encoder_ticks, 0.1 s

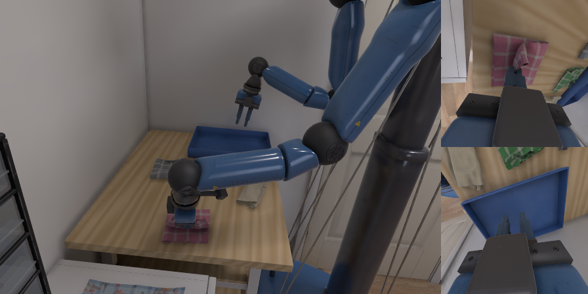R joints 13 -15 128 2 -103 -93, 361 -272 162, 18 0 -98, 97 -17 17, 24. L joints 10 18 65 24 -87 -10, 536 203 41, 1 -40 -91, 3 -91 40, 3. Torso joints 838. Base. Camera 480 828 583, -3 -90 -44, -100 0 6
2199,1876,3505,2076,876,995,24,2159,2255,2788,2317,1057,1935,3,838,0,0,2048

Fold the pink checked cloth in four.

2198,1876,3505,2076,876,996,24,2165,2260,2775,2322,1060,1927,4,838,0,0,2048
